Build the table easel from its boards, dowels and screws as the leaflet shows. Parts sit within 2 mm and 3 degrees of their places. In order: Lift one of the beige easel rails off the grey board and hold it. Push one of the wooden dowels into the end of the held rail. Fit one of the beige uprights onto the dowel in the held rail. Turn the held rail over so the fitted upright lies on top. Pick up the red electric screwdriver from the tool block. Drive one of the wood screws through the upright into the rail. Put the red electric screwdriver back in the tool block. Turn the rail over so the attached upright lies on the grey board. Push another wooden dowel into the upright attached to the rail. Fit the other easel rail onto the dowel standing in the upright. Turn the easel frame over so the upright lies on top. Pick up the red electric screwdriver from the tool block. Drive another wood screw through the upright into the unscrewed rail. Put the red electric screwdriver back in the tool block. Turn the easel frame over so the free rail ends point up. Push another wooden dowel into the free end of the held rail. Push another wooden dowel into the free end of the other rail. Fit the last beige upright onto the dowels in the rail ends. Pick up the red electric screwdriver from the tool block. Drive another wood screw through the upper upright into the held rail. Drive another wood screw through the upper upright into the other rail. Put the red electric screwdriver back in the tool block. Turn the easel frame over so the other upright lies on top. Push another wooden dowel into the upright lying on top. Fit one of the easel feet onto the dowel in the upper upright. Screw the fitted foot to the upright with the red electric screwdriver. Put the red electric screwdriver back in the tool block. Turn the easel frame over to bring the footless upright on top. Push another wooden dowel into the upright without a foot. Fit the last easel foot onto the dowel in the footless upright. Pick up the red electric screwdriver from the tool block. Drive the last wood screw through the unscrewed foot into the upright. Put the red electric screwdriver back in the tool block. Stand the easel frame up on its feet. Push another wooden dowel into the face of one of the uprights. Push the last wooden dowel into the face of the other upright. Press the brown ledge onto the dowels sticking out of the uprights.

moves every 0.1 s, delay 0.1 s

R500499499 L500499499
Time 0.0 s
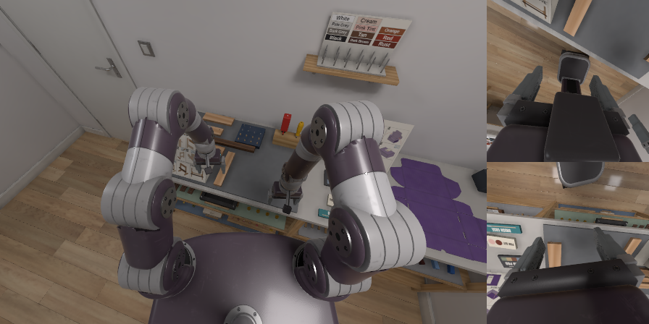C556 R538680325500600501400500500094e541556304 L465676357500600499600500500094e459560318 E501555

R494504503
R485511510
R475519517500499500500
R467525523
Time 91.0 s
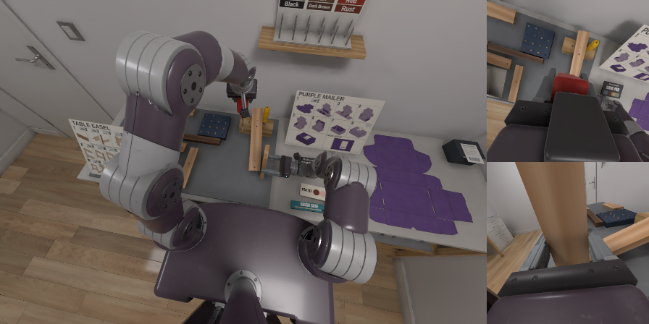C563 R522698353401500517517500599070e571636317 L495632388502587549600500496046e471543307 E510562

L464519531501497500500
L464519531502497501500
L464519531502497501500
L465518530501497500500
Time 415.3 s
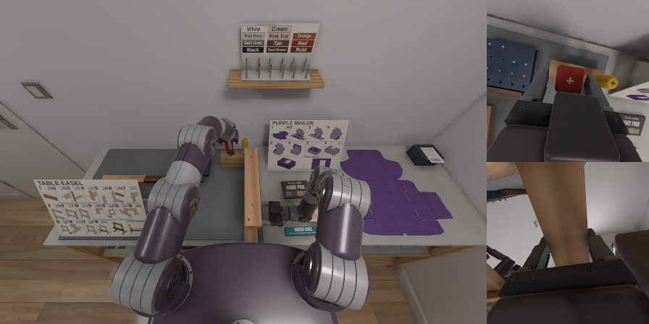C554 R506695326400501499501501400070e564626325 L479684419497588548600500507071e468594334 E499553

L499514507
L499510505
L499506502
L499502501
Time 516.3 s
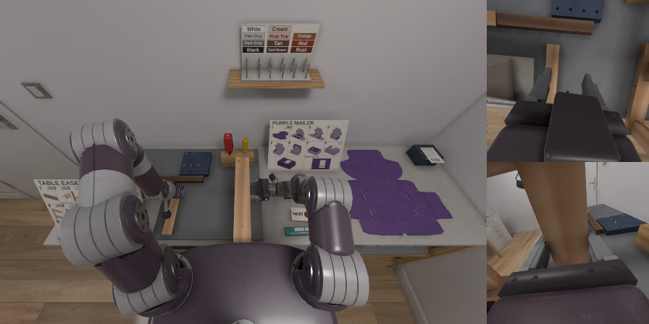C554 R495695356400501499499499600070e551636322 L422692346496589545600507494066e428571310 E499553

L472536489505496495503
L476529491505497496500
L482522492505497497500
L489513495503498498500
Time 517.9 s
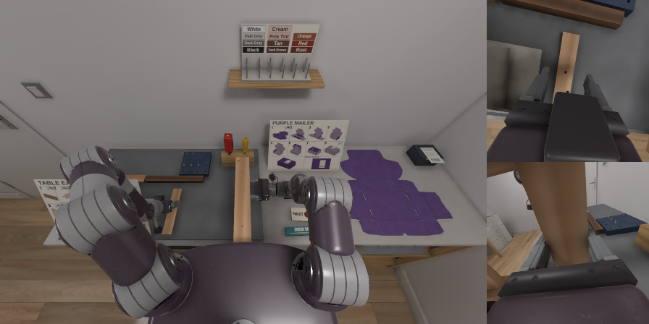C554 R495695356400501498498499600070e551636322 L411707342500585553600500501069e412588309 E499553

Le519501478
Le519501478
Le519501478
hold
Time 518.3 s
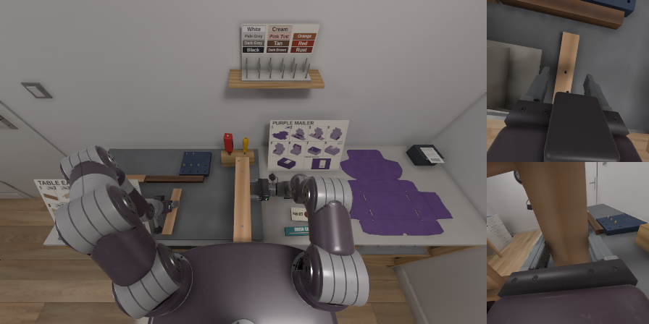C554 R495695356400501498498499600070e551636322 L411707342500585553600500501069e412588309 E499553

hold
hold
hold
hold
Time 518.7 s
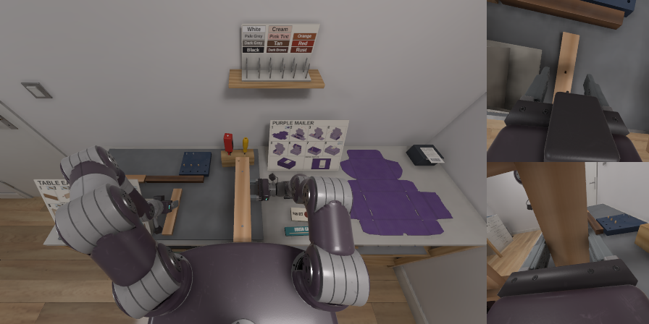C554 R495695356400501498498499600070e551636322 L411707342500585553600500501069e412588309 E499553

hold
hold
hold
hold
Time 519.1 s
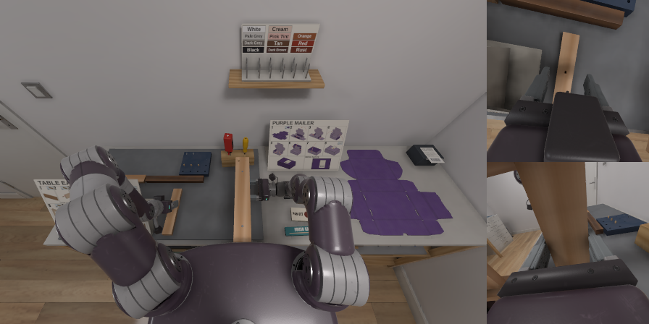C554 R495695356400501498498499600070e551636322 L411707342500585553600500501069e412588309 E499553

L500507499
L499516500
L499523500499501500500
L499527499
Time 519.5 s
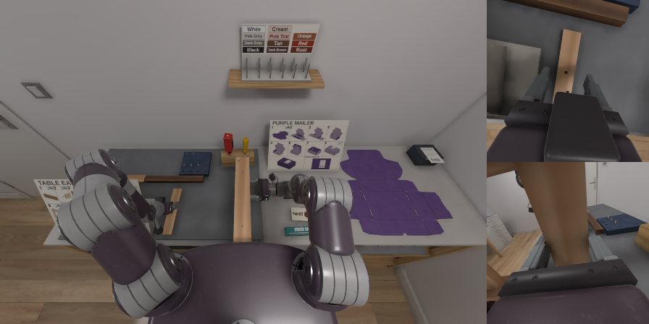C554 R495695356400501498498499600070e551636322 L411714342500585552600500500069e410595311 E499553

L499525499
L500520499
L500516499
L500511499
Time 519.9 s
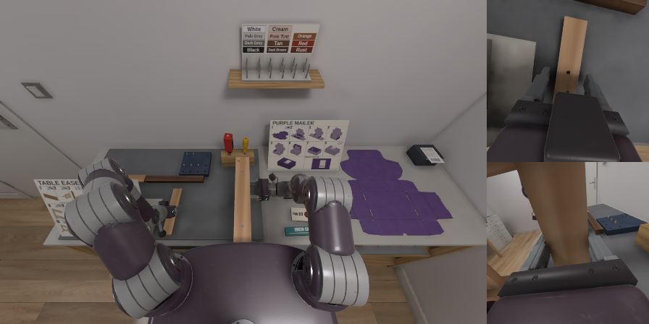C554 R495695356400501498498499600070e551636322 L410724342500585552600500500069e409605312 E499553

L500506499
L500502499
hold
hold
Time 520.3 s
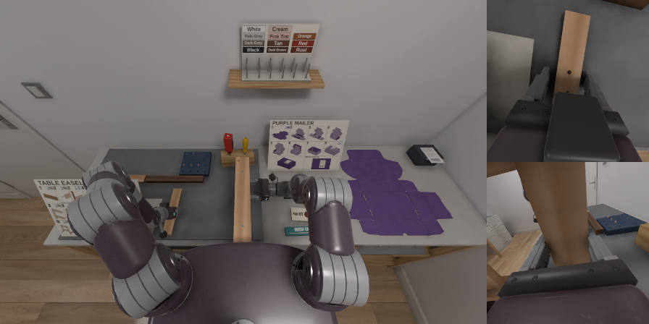C554 R495695356400501498498499600070e551636322 L410726342500585552600500500069e409607312 E499553

L501499499500500500460
L501499499500500500460
L500499499500500500460
L500499500500500500490
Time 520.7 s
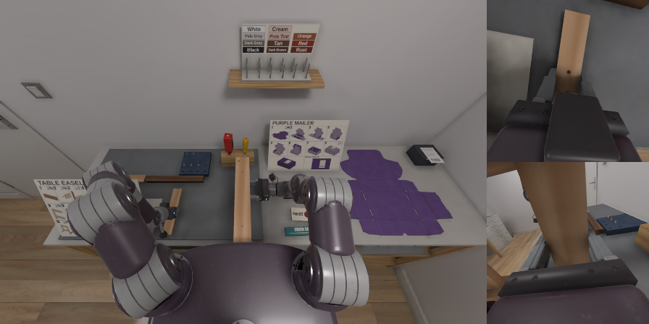C554 R495695356400501498498499600070e551636322 L410726342500585552600500500045e409607312 E499553

L500499500500500500490
L500499499500500500490
hold
hold
hold
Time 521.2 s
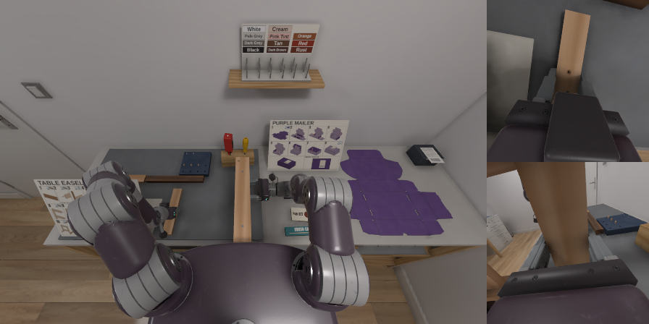C554 R495695356400501498498499600070e551636322 L410726342500585552600500500045e409607312 E499553

hold
L501489499
L501478499
L505468501501503500500
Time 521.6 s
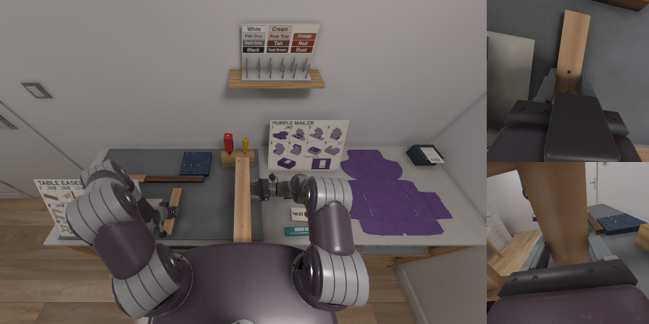C554 R495695356400501498498499600070e551636322 L411721342500585552600500500045e410602312 E499553

L511461501501507500500
L520456503500513500500
L529456505500518500500
L532456505500520499500
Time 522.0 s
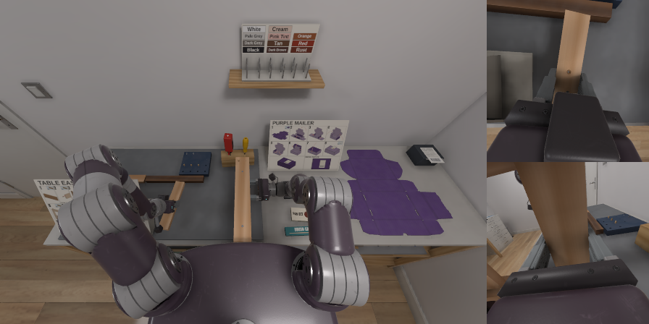C554 R495695356400501498498499600070e551636322 L419703344509585551598501482045e415584310 E499553

L533455505500521499500
L533456505500521499500
L533456505501521499500
L533456504501521499500
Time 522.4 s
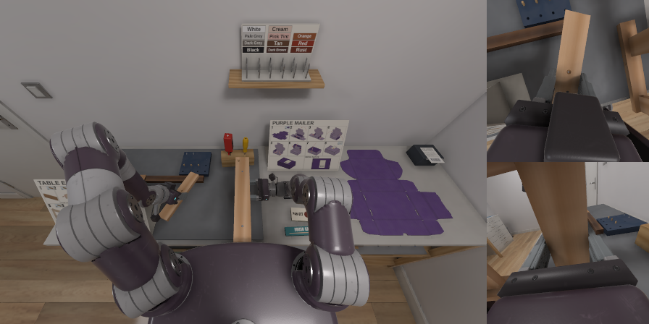C554 R495695356400500498498499600070e551636322 L433684346525585546588500453045e424565308 E499553

L532457504500521499500
R499499499501501500500 L532456504500521499500
L533457504500521500500
L537460505500521500500
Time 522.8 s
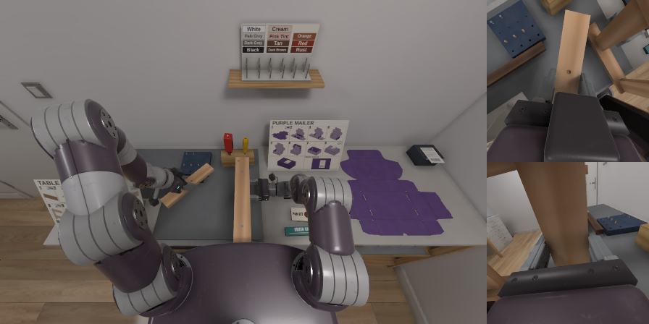C554 R495695355400500498498499600070e551636322 L447665348537585536569500428045e434550303 E499553

L541465505500521499500
L545473506500521499500
L549480508500521499500
L551488508500520499500
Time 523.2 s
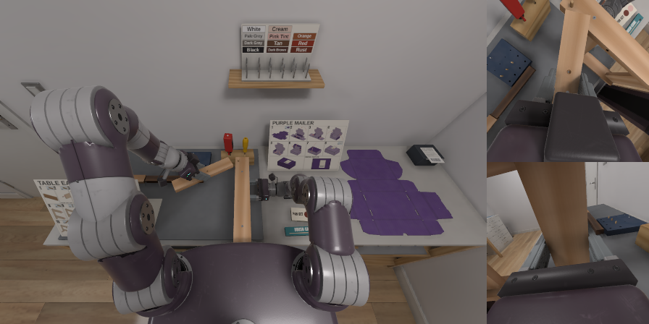C554 R495695355400500498498499600070e551636322 L467653352547586522543500410045e445545301 E499553

L553494509501521499500
L552498509501521499500
L551498508500520499500
L542498506500516499500
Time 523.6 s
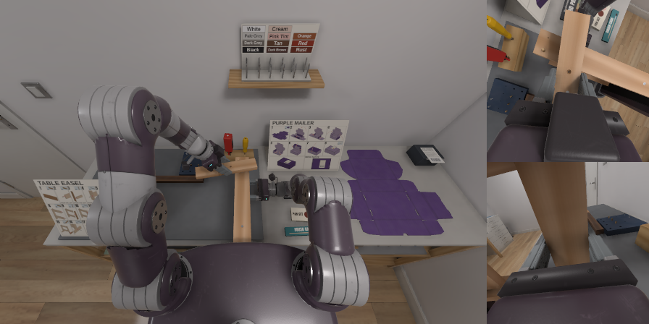C554 R495695355400500498498499600070e551636322 L490652356551586506513499401045e455548307 E499553

L532498505501512499500
L519499502501507499500
L509499500500504499500
L502499500
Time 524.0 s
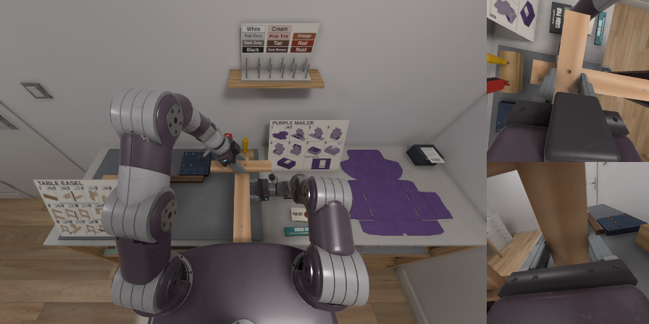C554 R495695355400500498498499600070e550636322 L499652357553585500501500400045e460551310 E499553

hold
hold
hold
hold
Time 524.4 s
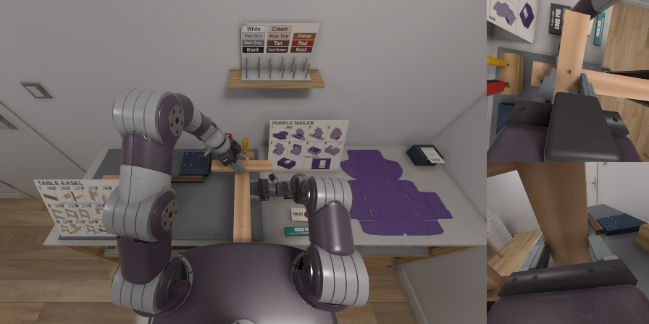C554 R495695355400500498498499600070e551636322 L500652357553585500500499400045e460551310 E499553

hold
L499499498
hold
hold
hold
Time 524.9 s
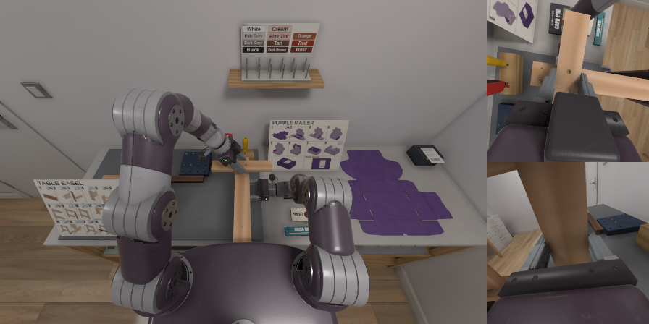C554 R495695355400500498498499600070e551636322 L499652357553585500500499400045e460551310 E499553

hold
hold
hold
hold
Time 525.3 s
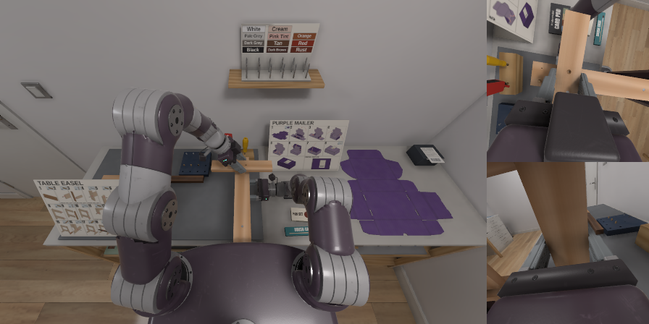C554 R495695355400500498498499600070e551636322 L499652357553585500500499400045e460551310 E499553

hold
L499502512
L499505526499499499500
L499510534
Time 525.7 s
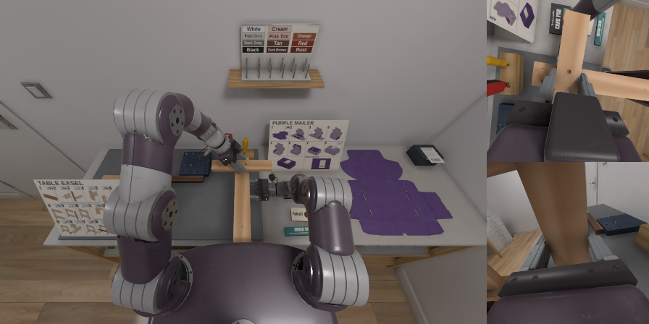C554 R495695356400501498498499600070e551636322 L499653362553585499500499400045e460555315 E499553

L499513533500499500500
L499512520500499500500
L499509506
L499506499
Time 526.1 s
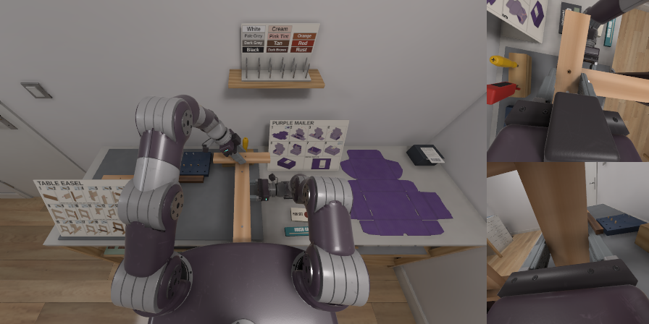C554 R495695355400500499499499600070e551636321 L499658372553585499501497400045e460563321 E499553

L499505498
L499504498
L499503498
hold
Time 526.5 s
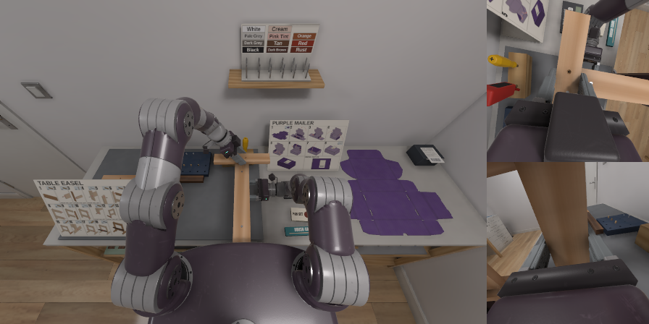C554 R495695355400501498498499600070e551636322 L499660373553585500502498400045e460564322 E499553

L499502498
hold
hold
L499504498
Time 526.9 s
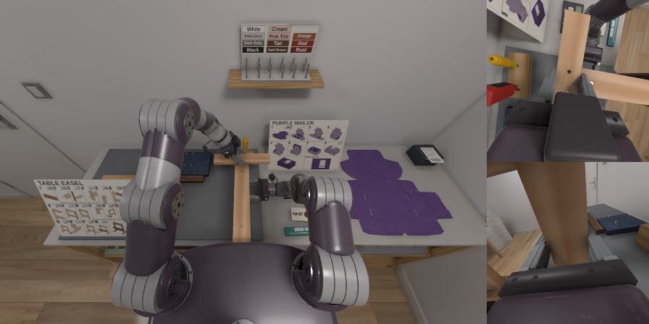C554 R495695355400501498498499600070e551636322 L499660373553585500502498400045e460564322 E499553

L499507498
L498508498
L498509498
L498511498
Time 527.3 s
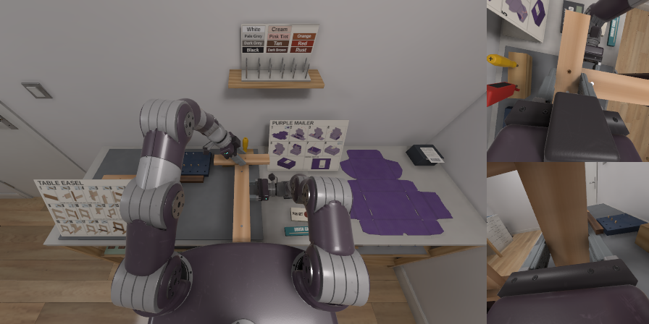C554 R495696356400501498498499600070e550636322 L499662373554584500502499400045e460565323 E499553

L498511498
L497511498
hold
hold
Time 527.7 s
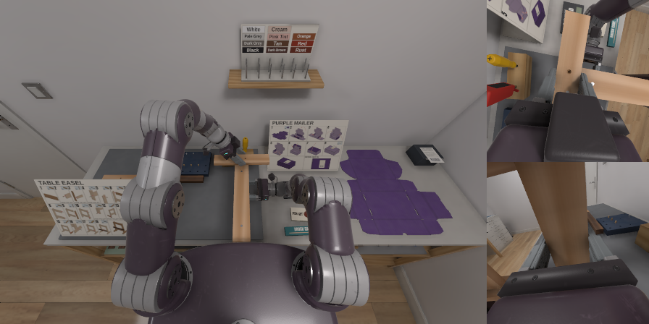C554 R494696356400501498498499600070e550636323 L499662374555584500502499400045e459566324 E499553

hold
L498511498
hold
hold
